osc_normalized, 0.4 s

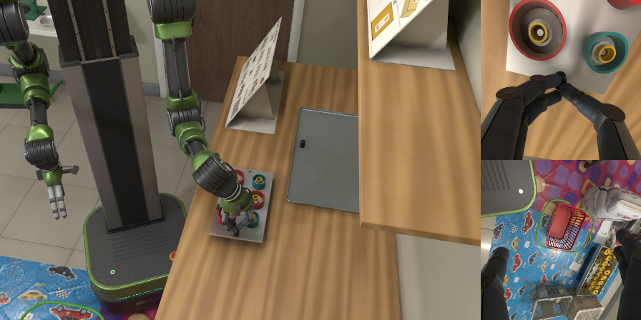R 172 -221 784, 34 0 -94, 94 0 34, 126, tips 0 -75 146, 12 74 147, -12 74 147. L 509 289 900, 2 1 -100, 28 96 1, 0, tips 0 7 145, 12 -8 146, -12 -5 146. Base. Camera 1272 19 2012, -66 23 -72, 31 95 3

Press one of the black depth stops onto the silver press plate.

[0.004, 0.004, 0.001, 0.000, 0.000, 0.000, -1.00, 0.000, 0.000, 0.000, 0.000, 0.000, 0.000, 0.000, 0.000, 0.000, 0.009, 0.005, 0.180, 0.000, 0.000, 0.000, 0.80, 0.000, 0.104, 0.017, 0.000, -0.084, 0.013, 0.000, -0.100, 0.014, 0.000, 0.000, 0.000]
